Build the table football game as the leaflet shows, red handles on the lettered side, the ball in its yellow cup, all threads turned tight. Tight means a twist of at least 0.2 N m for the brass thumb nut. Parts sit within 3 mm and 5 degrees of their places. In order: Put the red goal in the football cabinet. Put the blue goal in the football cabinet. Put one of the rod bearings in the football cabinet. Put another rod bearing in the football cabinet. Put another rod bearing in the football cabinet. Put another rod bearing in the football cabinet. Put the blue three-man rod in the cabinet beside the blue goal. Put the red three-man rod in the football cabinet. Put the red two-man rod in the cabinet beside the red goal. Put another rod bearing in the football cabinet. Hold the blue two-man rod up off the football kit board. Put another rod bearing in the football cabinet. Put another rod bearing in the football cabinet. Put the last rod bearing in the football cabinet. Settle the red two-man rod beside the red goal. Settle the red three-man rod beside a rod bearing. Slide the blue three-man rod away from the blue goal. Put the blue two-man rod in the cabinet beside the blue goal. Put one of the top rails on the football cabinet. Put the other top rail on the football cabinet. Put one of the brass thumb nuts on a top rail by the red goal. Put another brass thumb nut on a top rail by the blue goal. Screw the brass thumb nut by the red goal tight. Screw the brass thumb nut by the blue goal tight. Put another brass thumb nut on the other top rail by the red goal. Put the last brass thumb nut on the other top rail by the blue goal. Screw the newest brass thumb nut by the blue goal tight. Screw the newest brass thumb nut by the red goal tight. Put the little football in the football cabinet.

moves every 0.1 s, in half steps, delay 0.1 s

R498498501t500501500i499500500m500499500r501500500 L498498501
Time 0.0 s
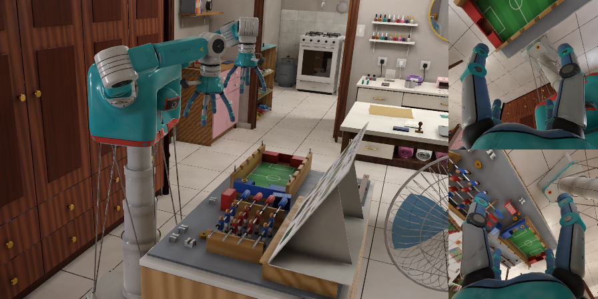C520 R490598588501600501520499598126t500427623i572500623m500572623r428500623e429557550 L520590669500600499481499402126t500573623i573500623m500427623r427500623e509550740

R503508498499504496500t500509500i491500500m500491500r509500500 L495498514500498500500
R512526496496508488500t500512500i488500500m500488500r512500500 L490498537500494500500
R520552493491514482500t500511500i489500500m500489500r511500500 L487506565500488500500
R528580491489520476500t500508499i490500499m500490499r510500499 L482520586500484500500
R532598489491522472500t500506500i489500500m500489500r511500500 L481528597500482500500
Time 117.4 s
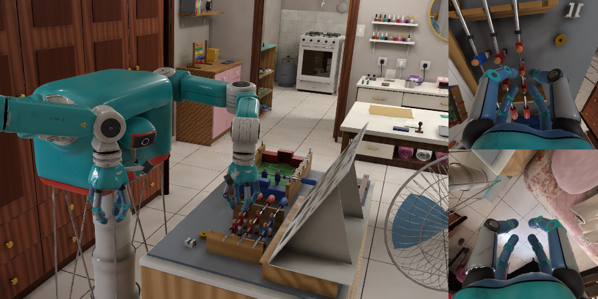C520 R438629482500600500461500408027t500480623i521500623m500520623r479500623e372562453 L514646534500600500406500466030t500521623i522500623m500479623r479500623e514587607

hold
hold
hold
L500510500
L503522500
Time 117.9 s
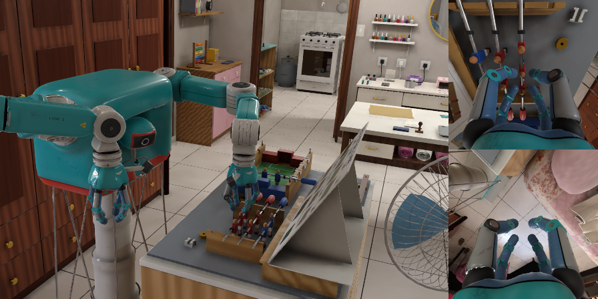C520 R438629482500600500461500408027t500480623i521500623m500520623r479500623e372562453 L514646534500600500407500462030t500521623i522500623m500479623r479500623e514588607

L503528500
L502528499499500498500
L500526500
L498522501
L498512501
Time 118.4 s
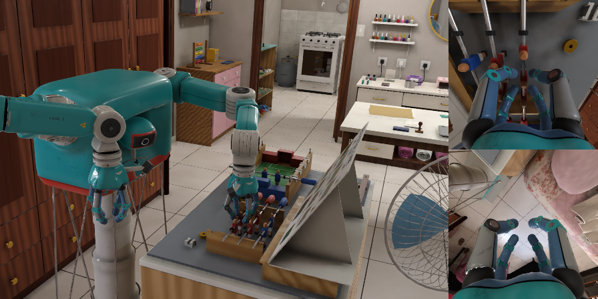C520 R438629482500600500461500408027t500480623i521500623m500520623r479500623e372562453 L515654534500600500408500462030t500521623i522500623m500479623r479500623e514592606

hold
hold
Lt500495500i495500500m500505500r505500500
hold
Lt500495500i495500500m500505500r506500500
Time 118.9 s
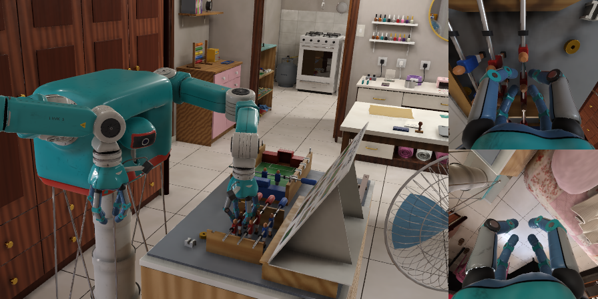C520 R438629482501600500461500408027t500480623i521500623m500520623r479500623e372562453 L515655534500600500407500462026t500519623i520500623m500480623r480500623e514593606

Lt500495500i495500500m500506500r506500500
Lt500495500i495500500m500505500r506500500
Lt500499500i499500500m500506500r506500500
Lt500497498i495500497m500505497r505500497
Lt500493496i490500494m500510494r510500494
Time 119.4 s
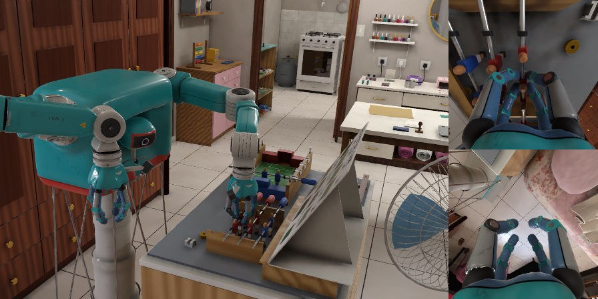C520 R438629482501600500461500408027t500480623i521500623m500520623r479500623e372562453 L515655534500600500407500462018t500516624i517500624m500485625r485500625e514593606

Lt500489494i485500492m500514491r514500491
Lt500490495m500513493
L497488500i487500494m500512494r513500493
L497468500
L498450501
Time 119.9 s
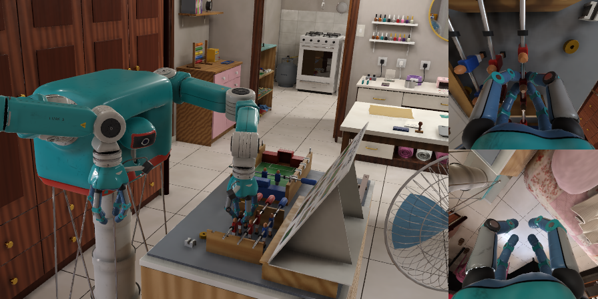C520 R438629482500600500461500408027t500480623i521500623m500520623r479500623e372562453 L515654534500600500407500462015t500514623i515500623m500486623r487500623e514592606

L498444501
L500442500
L500442500
L501444504500496500500
L501444512500494500500
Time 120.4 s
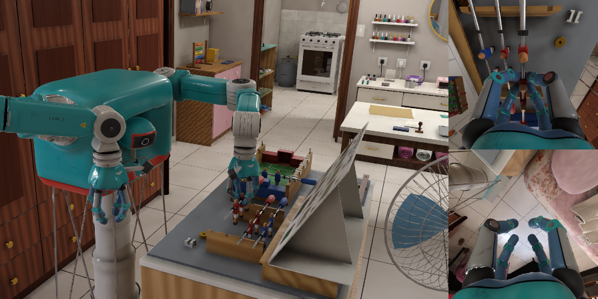C520 R438629482500600500461500408027t500480623i521500623m500520623r479500623e372562453 L515640534500600499408500462015t500514623i515500623m500486623r487500623e514585607

L505448524500486500500
L510456537500476500500
L515466549503468500500
L515478556503464500500
L516488558500462500500
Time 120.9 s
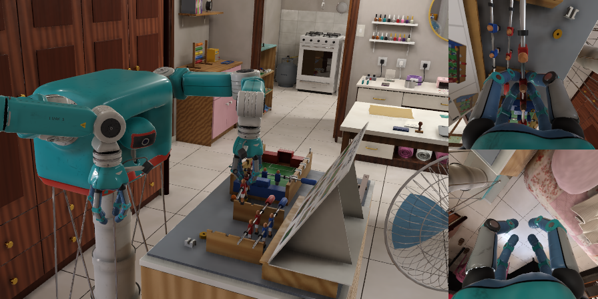C520 R438629482500600500461500408027t500480623i521500623m500520623r479500623e372562453 L518629543500600500417500444015t500514623i515500623m500486623r487500623e518578614

L517490560500462500500
L517490560500462500500
L516492558500464500500
L516492558500464500500
L516492558500462500500
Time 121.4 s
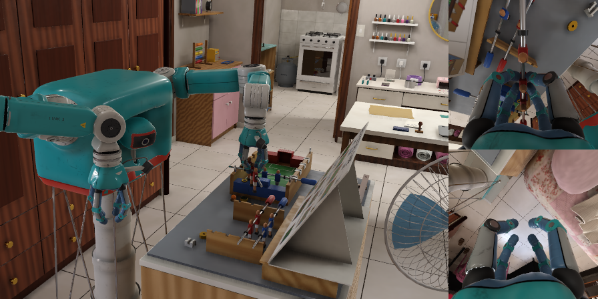C520 R438629482500600500461500408027t500480623i521500623m500520623r479500623e372562453 L523627559500600500441500419015t500514623i515500623m500486623r487500623e524576630

L516492558500462500500
L516494558501462502500
L517494560503462500500
L516494558502464499500
L516496558500464500500
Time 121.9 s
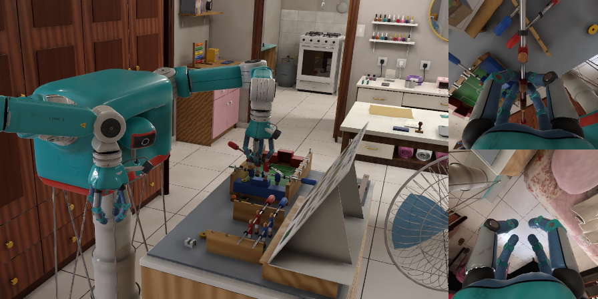C520 R438629482500600500461500408027t500480623i521500623m500520623r479500623e372562453 L528626575500600500474500404015t500514623i515500623m500486623r487500623e526575646

L516498558500464500500
L516498558500462500500
L518498557500462500500
L518500557501464502500
L516502558501464502500
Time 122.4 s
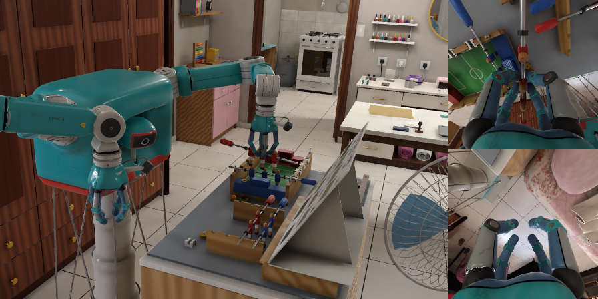C520 R438629482500600500461500408027t500480623i521500623m500520623r479500623e372562453 L533626590500600500508500400015t500514623i515500623m500486623r487500623e526574661

L517502560502462499500i487501494m501512494r512501494
L517502560502462499500
L516504558500462500500i487501494m501512494r512501494
L516504558500464500500i488501494m501512493r512501493
L517504560500464500500i488501494m501512493r512501493
